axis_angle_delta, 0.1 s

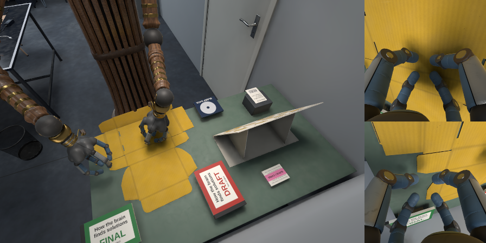R 709 -246 67, 32 34 -88, 61 64 47, 44, tips 0 -31 179, 32 0 179, 0 32 179, -32 0 179. L 629 -1 25, 1 -37 -93, -73 64 -26, 38, tips 0 26 176, 32 0 179, 0 -32 179, -28 -1 177. Base. Camera 1153 -17 849, -55 21 -81, 38 92 -2

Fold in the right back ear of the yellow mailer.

right position: 0.0 0.0 -0.6; rotation: -0.54 -0.64 -0.55 0.3; gripper: 4.4; thumb: 0.0 0.0 0.0; index: 0.0 0.0 0.0; middle: 0.0 0.0 0.0; ring: 0.0 0.0 0.0
left position: -0.2 -0.2 -1.2; rotation: -0.81 -0.31 -0.50 0.6; gripper: 4.9; thumb: 0.0 1.1 0.6; index: 0.0 0.0 0.0; middle: 0.0 0.0 0.0; ring: -0.7 0.3 0.4
base: 0.0 0.0 0.0
